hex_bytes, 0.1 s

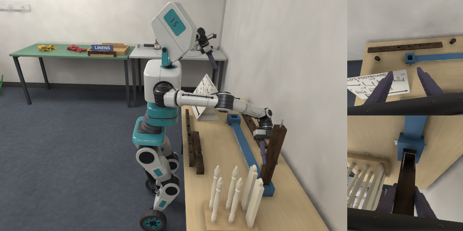R 508 756 884, -1 67 -75, 100 0 -1, 45. L 312 486 1628, 50 87 4, 8 0 -100, 70. Base. Camera 958, 1 49 87, 100 -3 0

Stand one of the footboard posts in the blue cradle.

8008008008008008007E680080080080080080074B800800800
